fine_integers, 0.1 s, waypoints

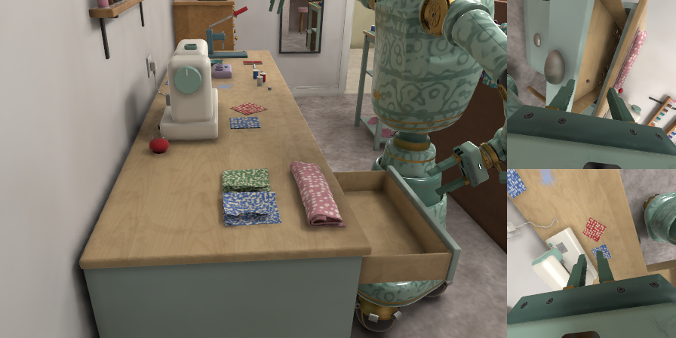R 465 -319 512, 26 -2 -97, -94 24 -26, 20. L 101 385 148, 86 1 -51, 51 3 86, 60. Base. Camera 663 1324 686, -6 -89 -46, -100 7 0
46471,-31905,51205,-18045,23130,-2631,1973,10099,38515,14846,15602,16244,8953,5996,0,0,0

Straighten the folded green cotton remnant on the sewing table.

46449,-31900,51253,-18109,23088,-2548,1973,12604,38786,15683,16237,16813,8242,5996,-9,-47,2
